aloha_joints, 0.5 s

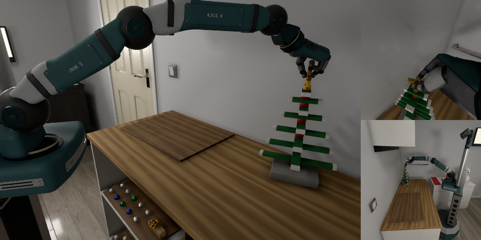R joints -2 52 42 35 48, 878 70 1187, 34 47 -82, 83 -56 2, 3, tips 15 31 124, 16 53 125, 6 45 63. Torso joints 678. Base. Camera 373 -594 1322, 12 93 -35, 99 -14 -4
[-0.042, 0.915, 0.739, 0.614, 0.846, 0.03, 0.015, 0.031, 0.124, 0.016, 0.053, 0.125, 0.006, 0.045, 0.063, 0.678, 0.000, 0.000, 0.000]

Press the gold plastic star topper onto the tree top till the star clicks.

[-0.043, 0.925, 0.776, 0.569, 0.847, 0.00, 0.021, 0.067, 0.108, 0.023, 0.021, 0.106, 0.006, 0.045, 0.063, 0.678, 0.000, 0.000, 0.001]
